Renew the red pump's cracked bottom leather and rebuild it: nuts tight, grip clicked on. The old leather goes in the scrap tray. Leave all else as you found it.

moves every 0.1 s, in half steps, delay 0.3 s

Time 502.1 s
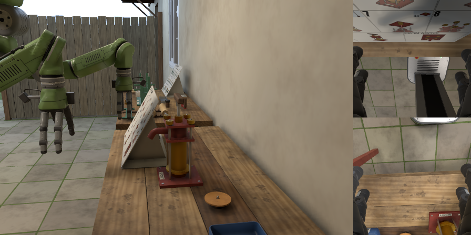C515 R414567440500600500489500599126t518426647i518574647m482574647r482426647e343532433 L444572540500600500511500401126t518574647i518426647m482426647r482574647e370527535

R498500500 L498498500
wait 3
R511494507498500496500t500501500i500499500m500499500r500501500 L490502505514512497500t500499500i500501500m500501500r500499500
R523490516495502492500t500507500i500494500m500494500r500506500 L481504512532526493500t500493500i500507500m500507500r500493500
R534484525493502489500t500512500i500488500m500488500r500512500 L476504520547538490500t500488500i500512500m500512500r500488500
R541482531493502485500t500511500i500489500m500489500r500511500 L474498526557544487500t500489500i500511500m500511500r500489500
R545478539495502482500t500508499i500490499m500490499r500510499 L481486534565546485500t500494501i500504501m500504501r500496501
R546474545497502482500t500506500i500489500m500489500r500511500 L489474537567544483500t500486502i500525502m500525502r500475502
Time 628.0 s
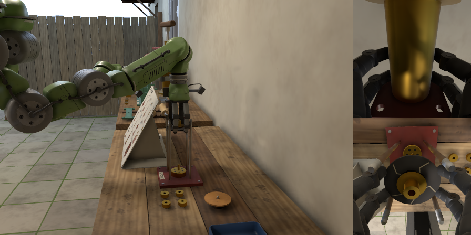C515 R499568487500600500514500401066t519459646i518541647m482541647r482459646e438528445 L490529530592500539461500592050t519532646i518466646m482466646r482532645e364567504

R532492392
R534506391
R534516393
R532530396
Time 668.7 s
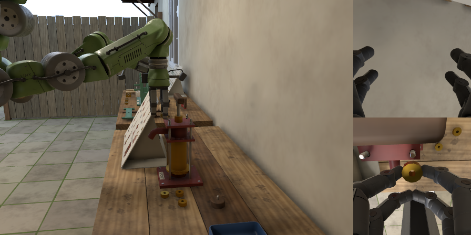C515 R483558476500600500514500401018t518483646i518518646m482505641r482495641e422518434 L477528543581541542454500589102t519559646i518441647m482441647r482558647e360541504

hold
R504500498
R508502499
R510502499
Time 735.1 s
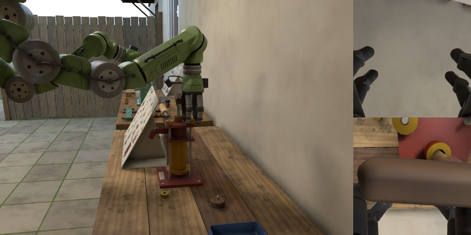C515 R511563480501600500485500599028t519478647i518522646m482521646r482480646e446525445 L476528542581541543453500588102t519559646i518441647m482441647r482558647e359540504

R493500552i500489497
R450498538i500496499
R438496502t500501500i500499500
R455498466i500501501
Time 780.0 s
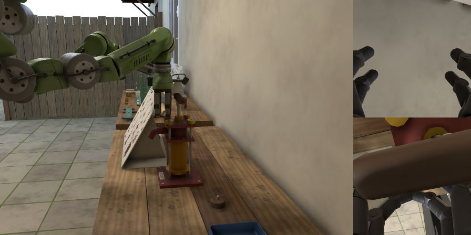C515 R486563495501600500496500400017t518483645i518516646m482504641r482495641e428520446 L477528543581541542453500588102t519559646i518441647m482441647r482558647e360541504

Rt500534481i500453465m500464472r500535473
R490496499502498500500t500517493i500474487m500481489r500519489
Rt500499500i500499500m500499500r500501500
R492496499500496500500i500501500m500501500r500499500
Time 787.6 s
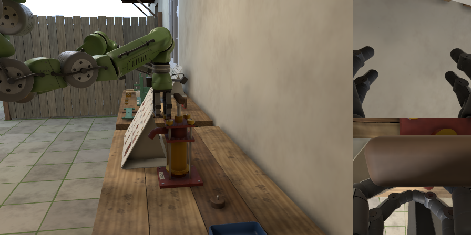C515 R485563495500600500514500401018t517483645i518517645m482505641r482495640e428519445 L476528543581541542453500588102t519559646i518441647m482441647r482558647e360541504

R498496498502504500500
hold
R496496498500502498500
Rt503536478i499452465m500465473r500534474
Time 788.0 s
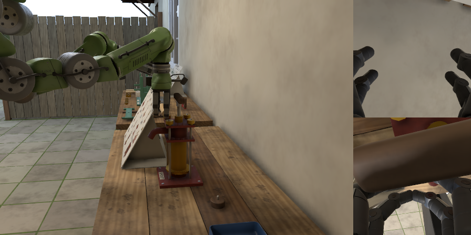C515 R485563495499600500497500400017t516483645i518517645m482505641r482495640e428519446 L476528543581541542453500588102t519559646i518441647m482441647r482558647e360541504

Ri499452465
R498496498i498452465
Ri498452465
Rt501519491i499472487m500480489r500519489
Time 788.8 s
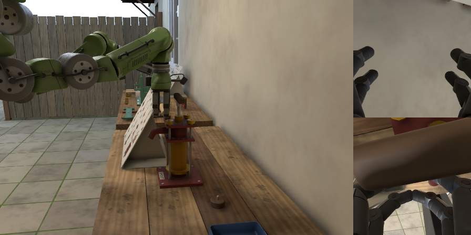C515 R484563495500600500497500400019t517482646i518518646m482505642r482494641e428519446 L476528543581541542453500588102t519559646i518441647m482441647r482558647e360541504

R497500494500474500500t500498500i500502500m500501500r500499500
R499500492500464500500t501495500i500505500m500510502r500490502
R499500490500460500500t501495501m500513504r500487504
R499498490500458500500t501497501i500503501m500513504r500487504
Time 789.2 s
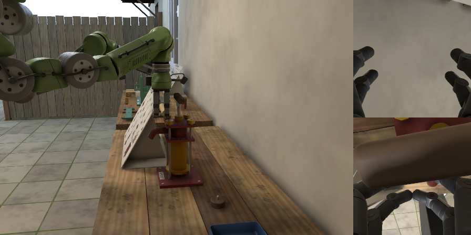C515 R484563495500600500507500400025t517480645i518520646m482508641r482492641e428519446 L476528543581541542453500588102t519559646i518441647m482441647r482558647e360541504

R501498492500458500500m500509503r500491503
R501498494500468500500
Rm500503501r500497501
hold
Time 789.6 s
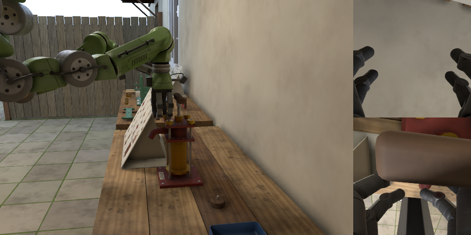C515 R485563493500600500533500405033t518475646i518525646m482520645r482480645e427518445 L476528543581541542453500588102t519559646i518441647m482441647r482558647e360541504

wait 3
Rt500502500i500497500m500498500r500502500
R498498498502502500500t500508500i500492500m500492500r500507500
R498498498502504500500t500512500i500488500m500488500r500511500
R498498498500504498500t500504499i500493498m500493498r500506499
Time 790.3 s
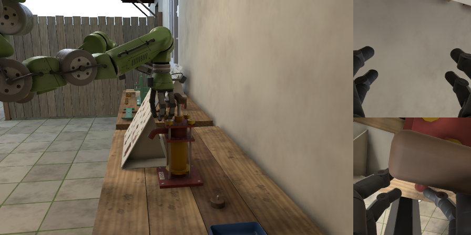C515 R485563493500600500542500409033t518475647i518525647m482524647r482476646e427517444 L476528543581541543453500588102t519559646i518441647m482441647r482558647e360541504

R498500498t500517492i500473487m500476488r500524489
R498500498500504500500t500531482i500457471m500462474r500538474
Rt500537477i500451463m500461469r500540469
R500498500500506500500i500452465m500467475r500534474
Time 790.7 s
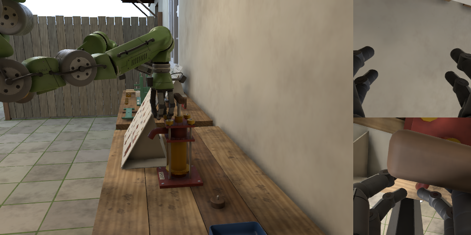C515 R485563493500600500540500408023t518480647i518519647m482513645r482485646e427517444 L476528543581541543453500588102t519559646i518441647m482441647r482558647e360541504

R500496502500518500500t501537477i500451464m500466474r500535473
R500496504500532498500t501536478
R500496504500538498500
R502496504500540498500
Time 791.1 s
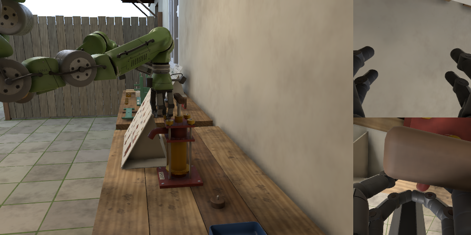C515 R484563493499600500534500406018t518483645i518517645m482504640r482495641e427518444 L476528543581541543453500588102t519559646i518441647m482441647r482558647e360541504

R504496504500542500500
R504496504500540500500
R500496502500526498500
hold
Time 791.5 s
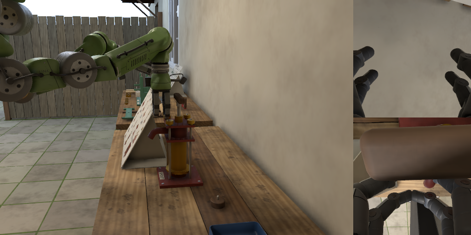C515 R484563495500600500511500401018t518483645i518517645m482504640r482495641e427519445 L476528543581541543453500588102t519559646i518441647m482441647r482558647e360541504

hold
hold
hold
R500494498
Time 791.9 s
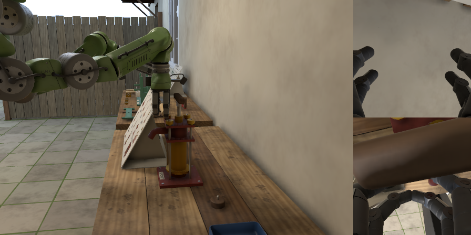C515 R484563495500600500497500400017t517483645i518517645m482504640r482495641e428520446 L476528543581541542453500588102t519559646i518441647m482441647r482558647e360541504

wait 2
R500494498502500500500t501520491i499471486m500481489r500520489
R498492498t501500500i500499500m500499500r500501500
R498494498500498500500t500499500i500501500m500501500r500499500
R498496496500494498500t500499500
R499498494500480500500t500499499i500501499m500501499r500499499
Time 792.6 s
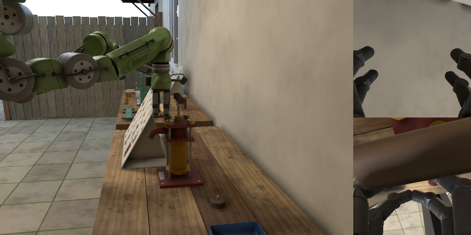C515 R484563495500600500497500400018t517483645i518517646m482504641r482494641e428520446 L476528543581541542453500588102t519559646i518441647m482441647r482558647e360541504

R499500492500468500500t500498500i500501500m500502500r500499500
R499498492500460500500t500495500i500505500m500511503r500491502
R499500492500458500500t501495500m500514504r500488503
R499498492500458500500t501497501m500513504r500488504
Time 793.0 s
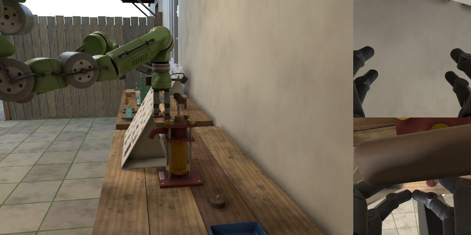C515 R485562495500600500510500401024t517480646i518520646m482507641r482492642e428518445 L476528543581541542453500588102t519559646i518441647m482441647r482558647e360541504

R501500492500462500500t501500501m500509503r500491503
R499500494500476500500
Rm500503501r500497501
R498498498
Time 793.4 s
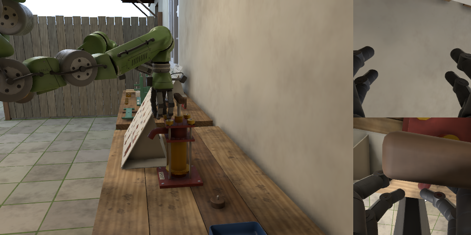C515 R485562493500600500536500407033t518475646i518524646m482520645r482480645e428517445 L476528543581541542453500588102t519559646i518441647m482441647r482558647e360541504

hold
hold
hold
hold
R498498498500502500500t500506500i500495500m500495500r500505500
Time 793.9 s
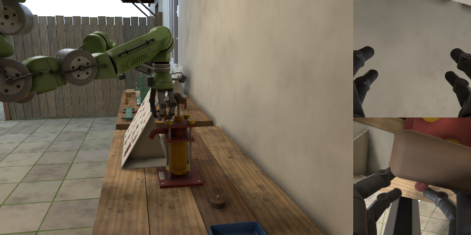C515 R485563493500600500542500409032t519476647i518524646m482524646r482476647e427517444 L476528543581541543453500588102t519559646i518441647m482441647r482558647e360541504

R498498498500504500500t500512500i500490500m500489500r500511500
Ri500489500m500489500r500511500
R498500498500504498500t500504498i500496499m500496498r500504498
Rt500518491i500476488m500480489r500521489
R498500498500504500500t500531482i500459474m500465476r500536476
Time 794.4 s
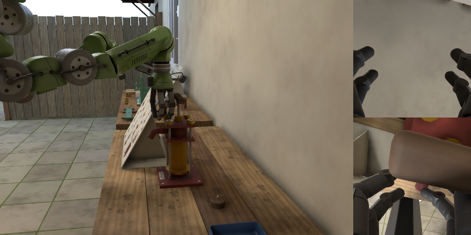C515 R485562493500600500541500409023t519481648i518520647m482517647r482483647e428517444 L476528543581541543453500588102t519559646i518441647m482441647r482558647e360541504

Rt500537476i500452465m500462470r500539470
R500498498500506500500i500453466m500467475r500533475
R500496500500518500500t500538477i500451465m500465475r500534474
R500496502500532500500
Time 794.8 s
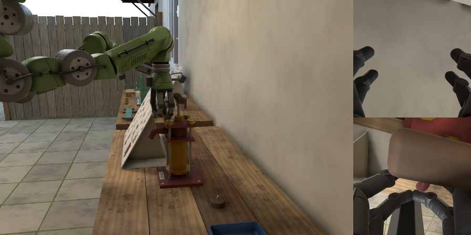C515 R484563493500600500539500408019t518483646i518518645m482505640r482496641e427517444 L476528543581541543453500588102t519559646i518441647m482441647r482558647e360541504

R502496504500538498500m500465474
R502496504500540498500
R504496502502542498500
R502496502502540498500
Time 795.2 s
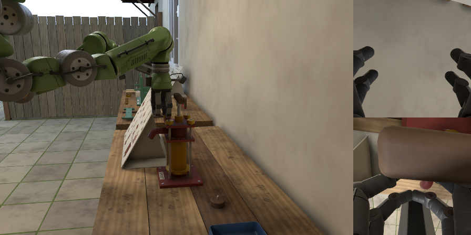C515 R484563494499600500525500403017t517484645i518518645m482504641r482495641e428518445 L476528543581541543453500588102t519559646i518441647m482441647r482558647e360541504

R500496500500526500500
hold
hold
Rt502529484i499460476m500473481r500528481
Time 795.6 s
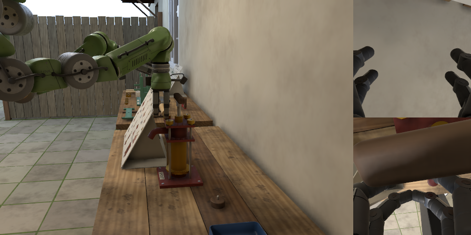C515 R484563495500600500497500400017t517484646i518518645m482504641r482495641e428519446 L477528543581541542453500588102t519559646i518441647m482441647r482558647e360541504

R498494496500500498500t501510496i500485495m500490495r500511495
R498496496500498498500t500499500i500500501m500500501r500500501
R498498496500494500500t500499500i500501500m500501500r500499500
R499498494500482500500t500499499i500501499m500501499r500499499
R499498492500468500500t500499499i500502499m500501499r500499499
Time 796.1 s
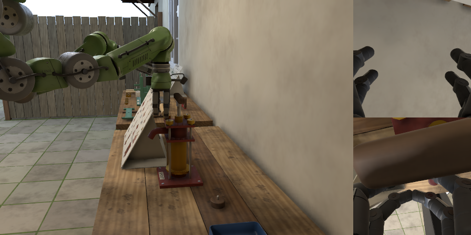C515 R484563495500600500498500400019t517483646i518518646m482505641r482495642e428519446 L476528543581541542453500588102t519559646i518441647m482441647r482558647e360541504

R499498490500460500500t500496500i500505500m500507501r500493501
R499498492502458500500t501495500i500506501m500512503r500488503
R501500492502460500500t502495501i500504501m500513504r500487504
R501500492500462500500t501498500i500501500m500510503r500490503
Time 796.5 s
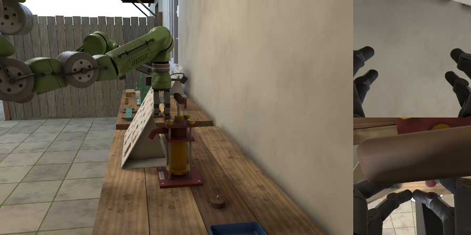C515 R484563495500600500510500401024t517480646i518520645m482507641r482492642e428518445 L476528543581541542453500588102t519559646i518441647m482441647r482558647e360541504

R501498494500476500500t501500500m500507502r500494501
R498498496500490500500t500501500r500496501
Ri500500501
hold
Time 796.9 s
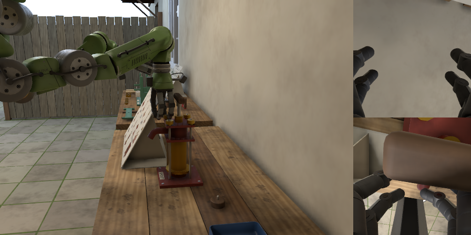C515 R485563493500600500541500409034t518475646i518525646m482521645r482479646e427517444 L476528543581541542453500588102t519559646i518441647m482441647r482558647e360541504

hold
hold
hold
R498500498
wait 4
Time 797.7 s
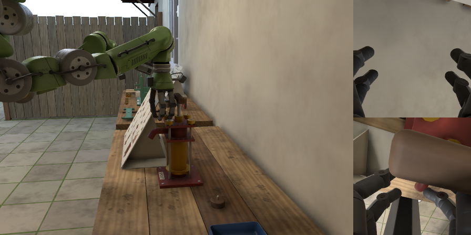C515 R485563493500600500543500410033t518476646i518525647m482524646r482476647e427517444 L476528543581541543453500588102t519559646i518441647m482441647r482558647e360541504

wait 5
R498500498500502498500t500503500i500495499m500497500r500504500
R498500500500504500500t500509500i500490499m500492500r500509500
R498498500500504500500t500511501i500488500m500489501r500512500
R498498498500504500500t500503499i500495498m500495499r500505498
Rt500516492i500474488m500478489r500522489
R498500498500502500500t500530482i500457472m500463475r500536475
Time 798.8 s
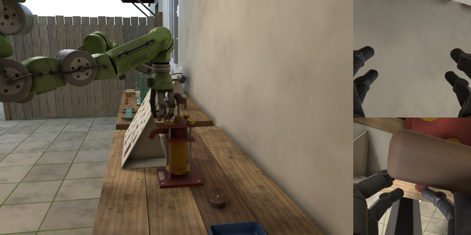C515 R485563493500600500541500409024t518480647i518520647m482519646r482481647e427517444 L476528543581541543453500588102t519559646i518441647m482441647r482558647e360541504

R498498500500504500500t500536477i500452464m500461470r500539470
R500496500500506498500t501534478m500468475r500532475
R500496502500518498500t501536478i500451464m500466474r500534474
R500494504500532498500
